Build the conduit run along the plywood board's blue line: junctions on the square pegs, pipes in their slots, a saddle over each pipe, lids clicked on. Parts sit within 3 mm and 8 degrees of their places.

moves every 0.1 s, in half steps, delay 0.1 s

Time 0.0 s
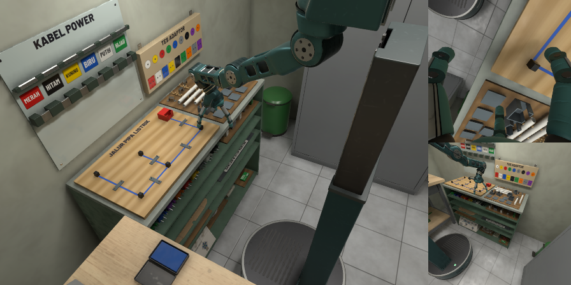C543 R487724529500600500415500552148t500416653i573542653m427542653e514643493

hold
R493494506502502501500t500506500i495497500m505497500
R484484517506506500500t500512500i490494500m510494500
R468470526515518500500t500511500i490494500m510494500
R452456530523536500500t500508500i491495500m509495500
R449454518529554498500t500506500i491495500m509495500
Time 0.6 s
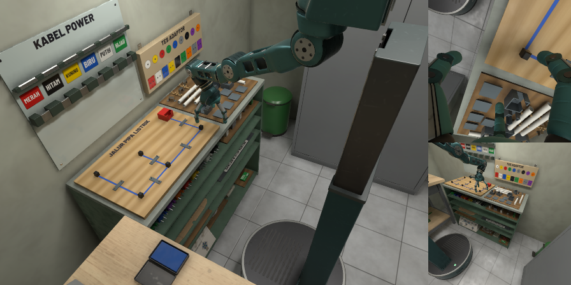C543 R482720533500600508420495560127t500428653i562536653m438536653e511638495

R456460500528566494500t500505500i491495500m509495500
R473476476522572490500t500506500i491495500m509495500
R482484459519574484500t500507500i491495500m509495500
R490492443515574479500t500508500i490494500m510494500
R493492429514574477500t500508500i490494500m510494500
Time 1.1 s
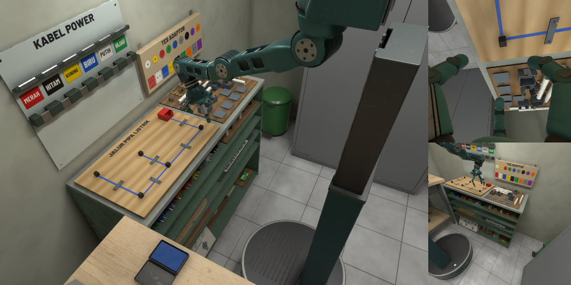C543 R474712529520595524468484593099t500438653i549528653m451528653e505635491

R492494411512574476500t500508500i496498500m504498500
R488494396510572476500t500508500i496498500m504498500
R479494386507564481500t500508500
R474498378506552486500t500500499
R474498376504540491500t500509498i486492497m514492497
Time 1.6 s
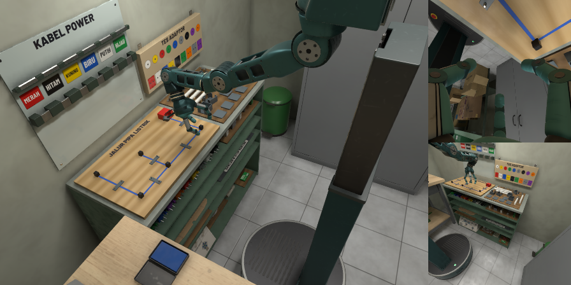C543 R471710502550586510525475594079t500451653i541523653m459523653e501640481

R474498376501528498500t500503500i499500500m501500500
R478500377499518502500t500508500i494496499m506496499
R484502374497510503500t500499501i506503501m494503501
R490502374497504505500
R498500374496496509500
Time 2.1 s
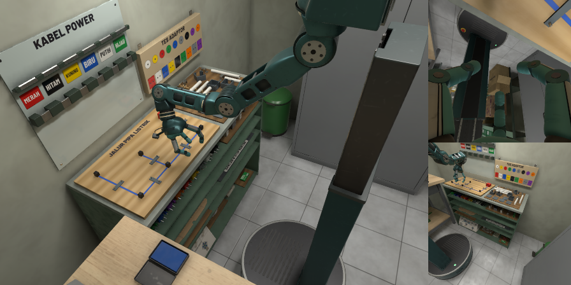C543 R465710468551586501542474587068t500456652i536521652m464521652e504653463

R508500373495490512500
R519500374493484512500
R530500377491478513500
R539500379489474513500
R548502383489470513500
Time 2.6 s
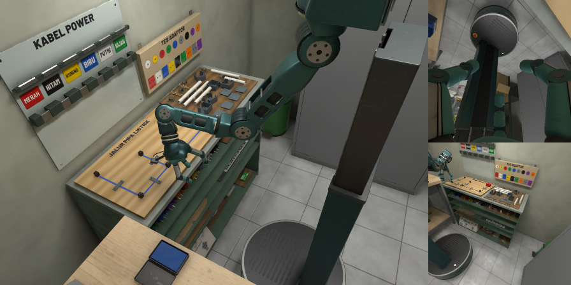C543 R469710435541591503531483593074t500454653i539523653m461523653e515665447

R558502386489466513500
R564498389490460515500
R567496390488454518500
R561490390486450523500
R549482387485446527500
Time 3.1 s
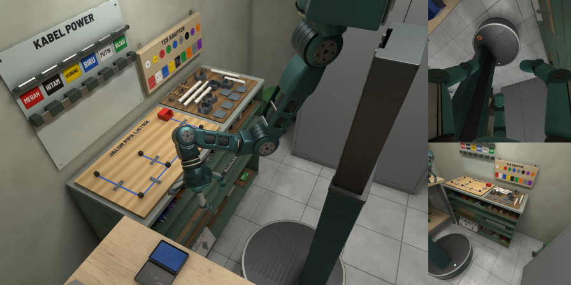C543 R485710405525597506497495600074t500454653i539523653m461523653e530673435

R533480387485450529500
R518488393489460526500
R507494413491472519500
R503498437493484510500
R501500465
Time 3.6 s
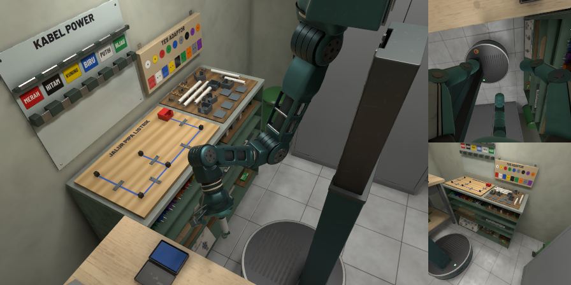C543 R491707378501600501461499592074t500454653i539523653m461523653e536674426

R498500486
R499500498498500501500
hold
R501500502500500500500
B501500498
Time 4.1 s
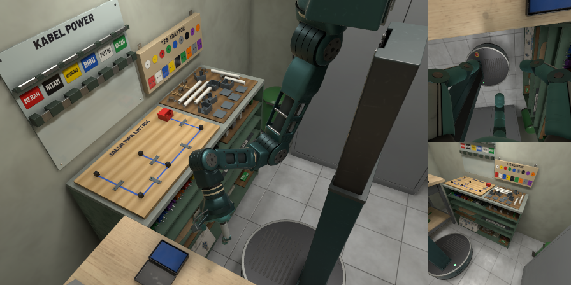C543 R491707375500600500460500592074t500454653i539523653m461523653e535673425

B502500493
B504500485
B506500477
B508500470
B510500463
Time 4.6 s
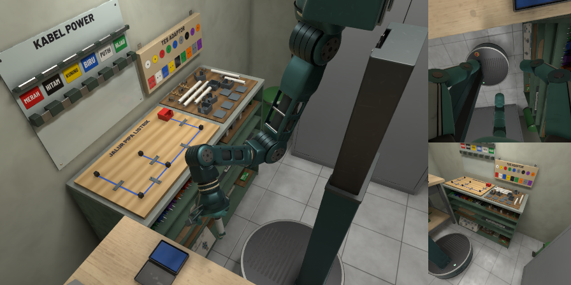C543 R487707380500600500465500594074t500454653i539523653m461523653e534673427

R499500502 B512500456
B514499450
B515499444
B517499439
B518499435
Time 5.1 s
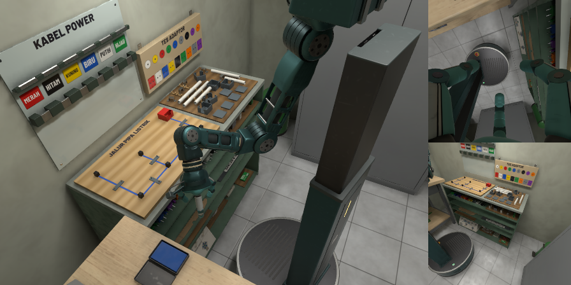C543 R473707402500600500482500598074t500454653i539523653m461523653e528673439

B520499430
B521499426
B522498421
B522498418
R501498502 B522498417
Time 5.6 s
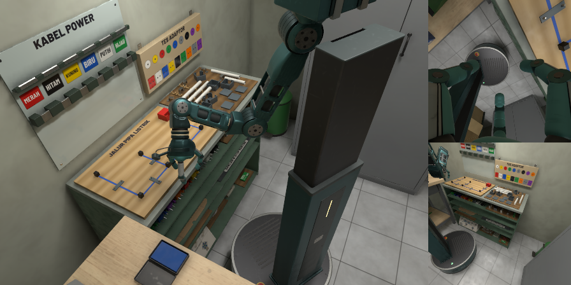C543 R460707438500600500509500600074t500454653i539523653m461523653e524673458

B523498417
B524498415
B524498415
R501500502 B523498415
B523498416
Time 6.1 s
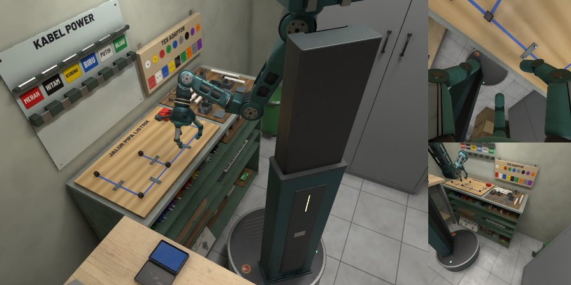C543 R459707483500600500540500592074t500454653i539523653m461523653e525673482

R502500499 B523498418
B522498421
B521498424
B520498427
B519498432
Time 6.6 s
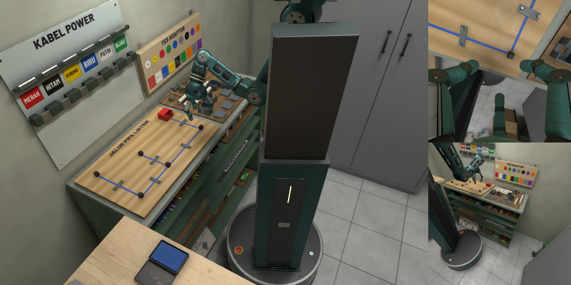C543 R471707524500600500565500576074t500454653i539523653m461523653e534673504

B518498437
R499500498 B517498442
B515499447
B513499453
B511499459
